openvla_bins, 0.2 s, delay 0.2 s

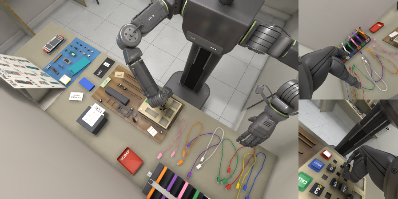R 86 -20 919, 3 35 93, 57 -77 27, 5, tips 15 26 90, 16 50 91, 6 37 54, -8 35 49, -18 34 44. L 365 116 596, 3 36 93, 58 -77 27, 81, tips 13 10 103, 18 -89 104, 3 -90 105, -11 -90 102, -24 -88 86. Base. Camera 1738, -3 -36 -93

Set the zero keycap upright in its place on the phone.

128 128 129 131 126 132 0 128 128 128 128 128 128 128 128 128 128 128 128 128 128 128 128 128 128 128 128 128 255 128 128 128 128 128 128 128 128 128 128 128 128 128 128 128 128 128 128
